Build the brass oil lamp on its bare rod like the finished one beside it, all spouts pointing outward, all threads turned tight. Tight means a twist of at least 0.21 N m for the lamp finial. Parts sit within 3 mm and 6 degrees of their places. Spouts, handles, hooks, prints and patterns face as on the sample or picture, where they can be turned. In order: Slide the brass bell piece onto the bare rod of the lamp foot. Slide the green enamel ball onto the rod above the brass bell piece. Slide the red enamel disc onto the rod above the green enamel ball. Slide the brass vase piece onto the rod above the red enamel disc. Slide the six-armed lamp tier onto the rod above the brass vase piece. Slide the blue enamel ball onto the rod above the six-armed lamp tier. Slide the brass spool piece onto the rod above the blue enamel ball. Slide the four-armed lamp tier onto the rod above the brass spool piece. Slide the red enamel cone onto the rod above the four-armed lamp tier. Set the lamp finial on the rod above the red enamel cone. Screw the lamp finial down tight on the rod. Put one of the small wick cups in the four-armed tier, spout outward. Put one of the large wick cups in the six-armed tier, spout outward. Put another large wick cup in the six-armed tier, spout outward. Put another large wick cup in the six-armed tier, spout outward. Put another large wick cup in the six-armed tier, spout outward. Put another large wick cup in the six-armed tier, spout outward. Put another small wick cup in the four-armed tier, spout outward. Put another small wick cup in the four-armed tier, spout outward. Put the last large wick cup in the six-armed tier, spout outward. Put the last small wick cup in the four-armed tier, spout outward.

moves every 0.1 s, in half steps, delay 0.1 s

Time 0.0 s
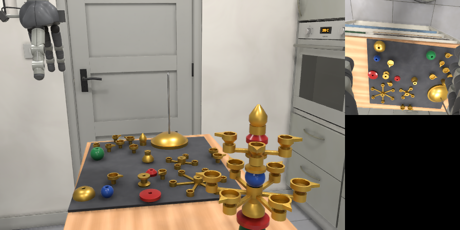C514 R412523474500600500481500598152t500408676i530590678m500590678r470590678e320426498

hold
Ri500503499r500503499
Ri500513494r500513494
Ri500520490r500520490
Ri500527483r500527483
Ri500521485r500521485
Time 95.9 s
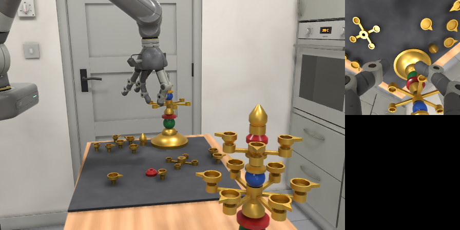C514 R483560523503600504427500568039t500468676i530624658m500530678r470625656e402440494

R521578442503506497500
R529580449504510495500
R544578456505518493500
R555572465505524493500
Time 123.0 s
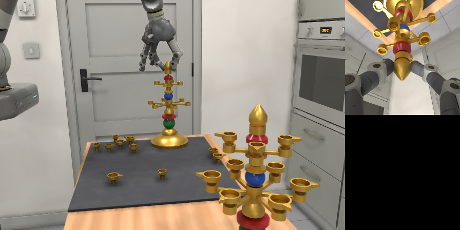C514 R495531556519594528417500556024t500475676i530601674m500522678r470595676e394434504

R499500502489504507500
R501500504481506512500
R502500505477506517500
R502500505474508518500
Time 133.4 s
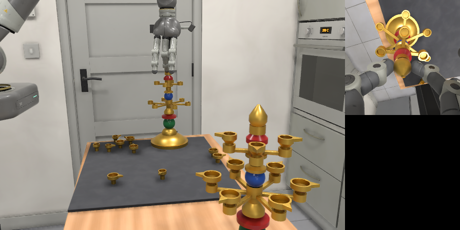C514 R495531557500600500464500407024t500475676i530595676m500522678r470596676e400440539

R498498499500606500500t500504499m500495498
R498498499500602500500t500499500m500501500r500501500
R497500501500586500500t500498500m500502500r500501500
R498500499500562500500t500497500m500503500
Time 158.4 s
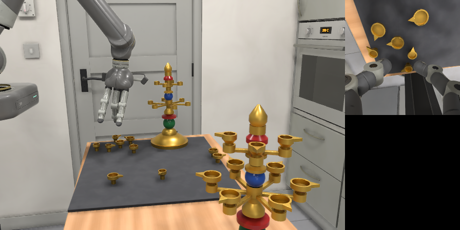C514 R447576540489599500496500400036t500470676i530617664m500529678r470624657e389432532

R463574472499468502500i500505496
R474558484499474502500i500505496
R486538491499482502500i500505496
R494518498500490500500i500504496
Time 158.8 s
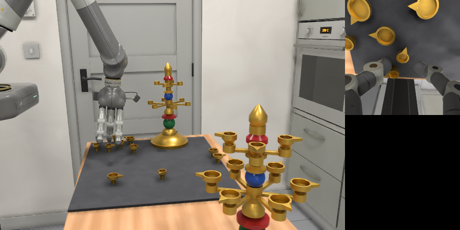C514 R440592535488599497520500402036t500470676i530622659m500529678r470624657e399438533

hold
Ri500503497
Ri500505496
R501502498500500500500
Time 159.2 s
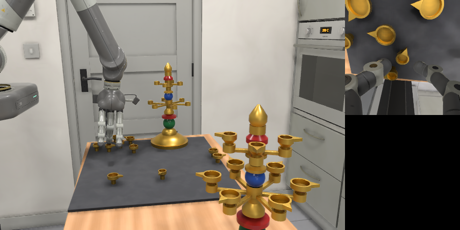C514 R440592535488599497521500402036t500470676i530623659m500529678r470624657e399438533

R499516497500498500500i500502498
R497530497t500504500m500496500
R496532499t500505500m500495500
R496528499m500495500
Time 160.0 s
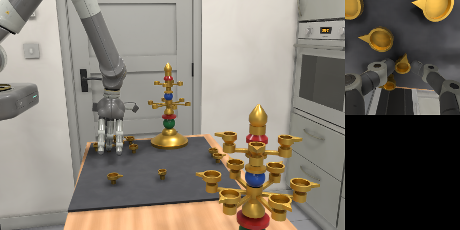C514 R439600534488599497522500402022t500476676i530625657m500522679r470624657e404442534

R500498500t500503499i500497503m500493498r500498502
R504482501t500506498i500493506m500489496r500493506
R508464501t500507497i500493506m500488495r500493506
R522440499t500509497i500492506m500488495r500492506
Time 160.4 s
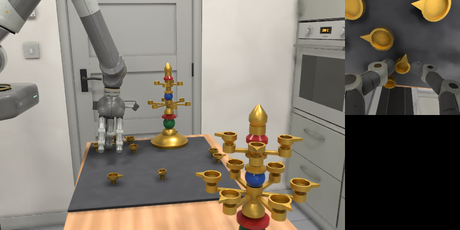C514 R440596535488599497522500402021t500477676i530619662m500520678r470619661e402440534

R535420498500502500500i500492506m500488496r500492506
R546410498499504502500i500492506r500492506
R553410496499504502500i500492505r500492505
R557410495i500492505r500492505
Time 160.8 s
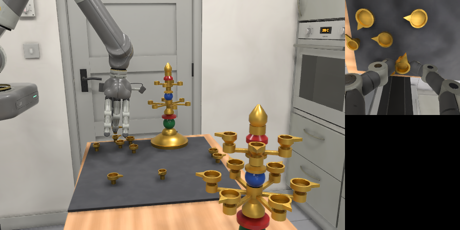C514 R449577534488599498520500402020t500477676i530610669m500520678r470610668e393434531

R559412496500504500500i500492505r500492505
R562414493500506500500i500492504r500492505
R565416492499506502500i500494503r500492504
R569418491499506502500
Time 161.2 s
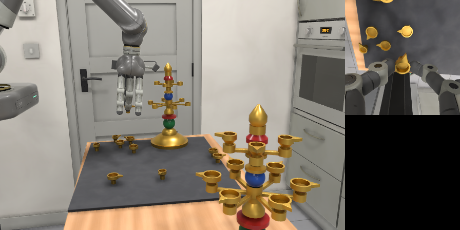C514 R462558533488599498516500401020t500477676i530600674m500521678r470600674e390432528

R571422492500508500500i500495502
R574424491500510500500r500497501
R579430488500514500500
R585440489500518500500
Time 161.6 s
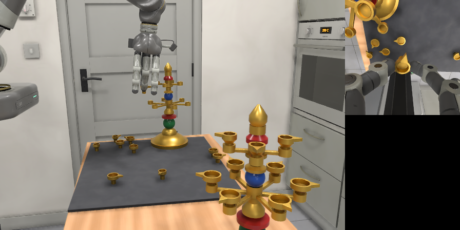C514 R479540531488599499508500400020t500477676i530595676m500521678r470595676e395435528

R590450492500520500500
R595460509500520500500
R592470529500518500500
R577478558
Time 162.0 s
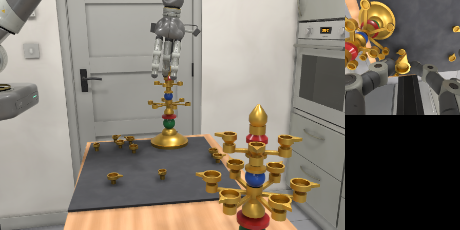C514 R499531533488599501493500400020t500477676i530595676m500521678r470595676e410445530

R558484581500498500500
R534504589501488498500
R517526583501484498500
R502536554502486501500
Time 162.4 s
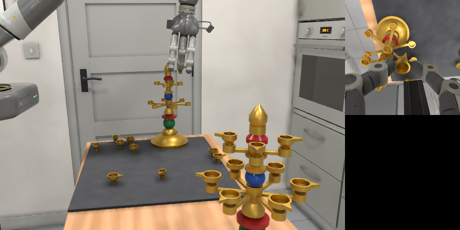C514 R507531550488599499500499400020t500477676i530595676m500521678r470595676e418455537

R496534524502490501500
R496520505501496498500
R496506501
hold
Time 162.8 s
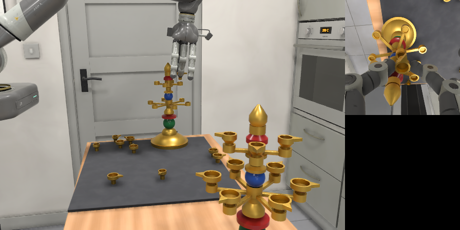C514 R506536554488599499504500400020t500477676i530595676m500521678r470595676e418456539

R500500500
hold
R500502500500506500500
R500504500500510500500
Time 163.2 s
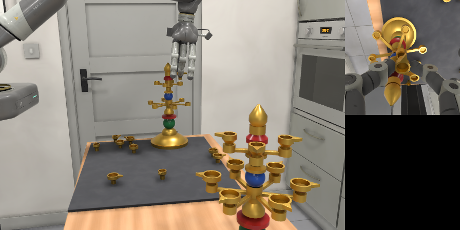C514 R507536554488599499502500400020t500477676i530595676m500521678r470595676e418456539

R500506500500512500500
R500508500500512500500
R499508502500508500500
R499510502
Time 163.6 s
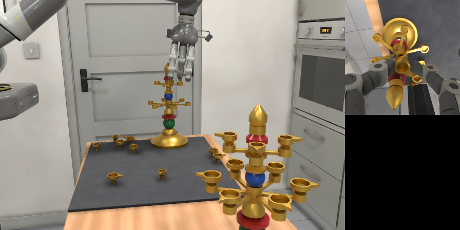C514 R507537554488599500494500400020t500477676i530595676m500521678r470595676e418456539

R500510500
R500510500
R500506500
hold
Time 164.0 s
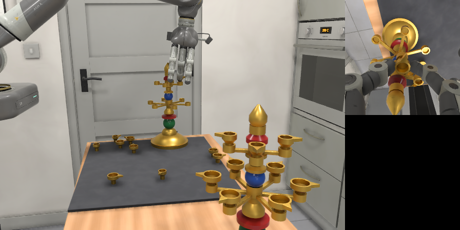C514 R507540554488599501494500400020t500477676i530595676m500521678r470595676e418456539

hold
R498500499t500506498m500491497
R500502500t500502499m500497499
Rt500499500m500501500
Rt500498500m500502500
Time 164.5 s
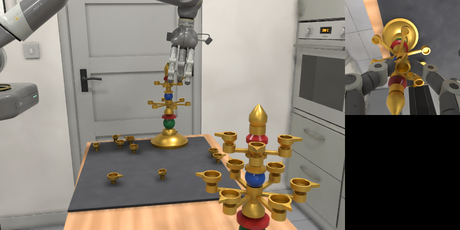C514 R507540554488599501494500400022t500476676i530595676m500522678r470595676e418456539

Rt500497500m500503500
Rt500496500m500504500
R499498497t500495500i500514493m500504500r500514493
R501482498i500520489r500520489
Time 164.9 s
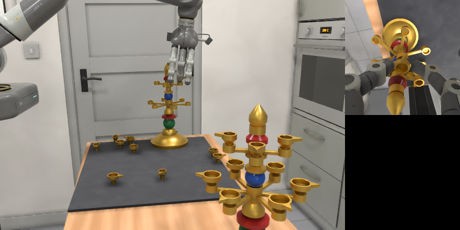C514 R507540554488599501494500400029t500473676i530596676m500525678r470595676e418456539

R502462494t500497500i500522486m500503500r500522486
R503450467501500498500t500494500i500514490m500506500r500515489
R503452433501498496500i500510492r500510492
R489470409499498496500i500506495r500506495
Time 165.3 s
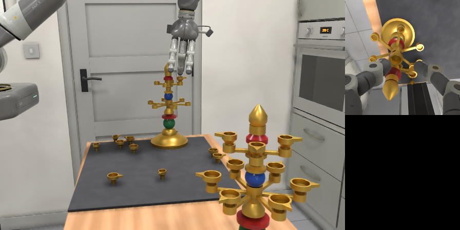C514 R507532549489599501494500400039t500468676i530619662m500530678r470619661e417455538

R469494404499498496500r500504497
R443518422499494496500i500502498
R423536442499492497500r500501499
R414548467499490497500
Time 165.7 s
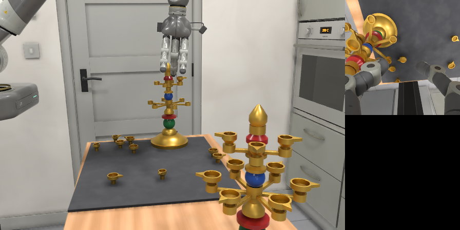C514 R496534529493600500499500400044t500465676i530624658m500532678r470625657e405441529

R412556485499488497500
R411564497499482497500r500503497
R415568505501476498500
R424574509501466498500
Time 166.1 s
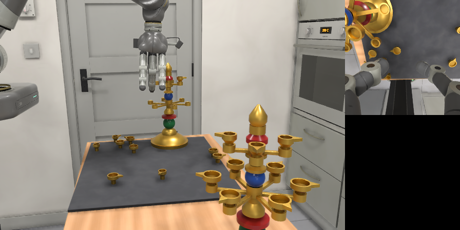C514 R477548528495600500512501401044t500465676i530624657m500533678r470622659e392433527

R435580510499458497500
R445584510501450498500
R459586508501440498500e516506491
R475584506501434498500
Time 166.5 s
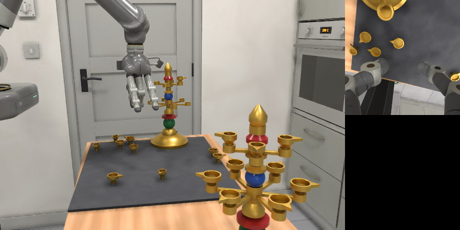C514 R464566530497600499550500413044t500465676i530624657m500533678r470622659e392432526

R485578505501434498500
R492572504503432499500
R495568502503432499500
R500560500503434499500
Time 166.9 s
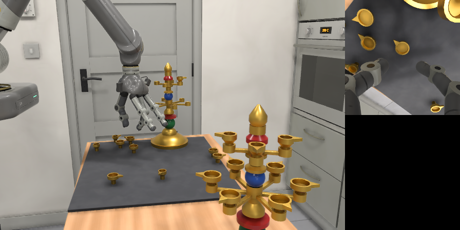C514 R462583531499600499587500450044t500465676i530624657m500533678r470622659e401437524

R502554501503436499500
R502538501503450499500
R500524500501466498500
R500510500501484498500
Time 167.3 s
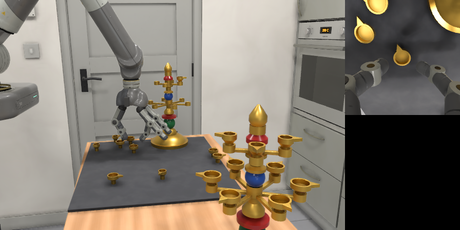C514 R463592531500600500599500487044t500465676i530624657m500533678r470622659e407442521

R500502500500496500500
hold
hold
R500516500
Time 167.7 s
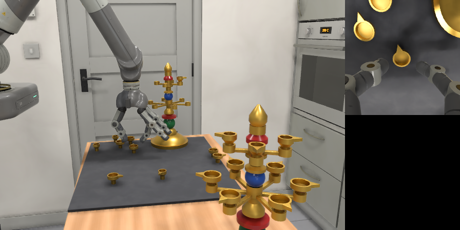C514 R463592531500600500599500489044t500465676i530624657m500533678r470622659e408442520

R501530498t500504500m500495500r500502498
R501534498t500505500
R500530500t500505500m500495500
R500516500t500505500m500495500r500503497
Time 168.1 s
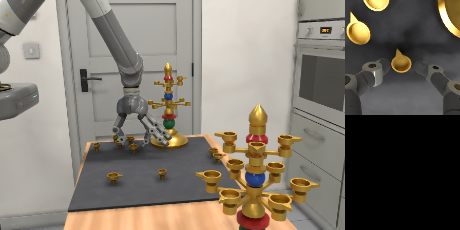C514 R463599531500600500599500489036t500469676i530625657m500528678r470621660e412446521

R500504500t500505500m500495500
R500500500t500505500m500495500
Rt500501500m500496499
R498498499t500504498i500496504m500492497r500501499
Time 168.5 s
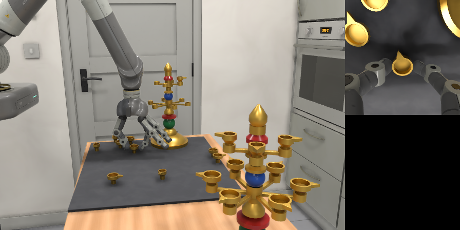C514 R463600531500600500599500489030t500472676i530625657m500526679r470621661e413446521

R495484496t500507497i500493506m500488495r500497502
R484470490500498500500i500493506m500488496r500493505
R453470477500494500500t500508498i500492506r500493505
R426476462500490500500i500492506r500496503
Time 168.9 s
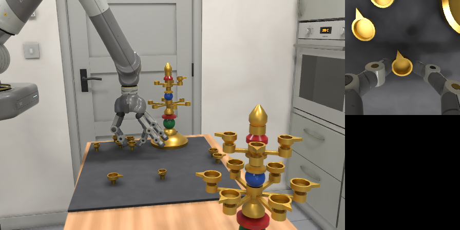C514 R458595528500600500600500491029t500472675i530617663m500524678r470609669e407441519

R410476461502482501500i500492506
R407470470502474501500i500492505r500501499
R426448499500462500500i500492505
R455426530499452502500
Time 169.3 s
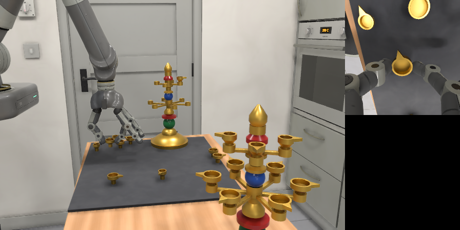C514 R439587523501600501599499512029t500472676i530607671m500524678r470605672e391431514

R485416552499450502500i500493504r500503498
R507416562499454502500
R524418568499456502500
R533420572499456502500i500497501
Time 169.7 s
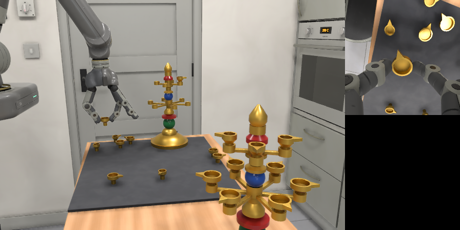C514 R439569535501600500589499546029t500472676i530600674m500524678r470605672e376425516

R540424572499458502500
R547428570501460503500i500497501
R554436569501462503500i500496501
R563444568500462500500
